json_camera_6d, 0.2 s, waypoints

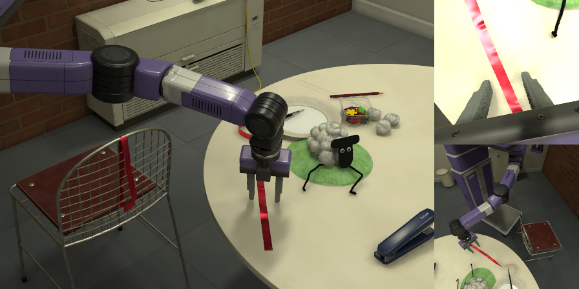R 113 119 1442, 4 69 73, 98 10 -15, 50. Camera 1684, 0 -82 -57
{"arm": {"position": [0.113, 0.119, 1.442], "rotation": [0.174, -0.721, 0.671, 0.984, 0.097, -0.151], "gripper": 0.050}}

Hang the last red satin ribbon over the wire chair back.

{"arm": {"position": [0.110, 0.122, 1.444], "rotation": [0.173, -0.721, 0.671, 0.984, 0.097, -0.150], "gripper": 0.050}}
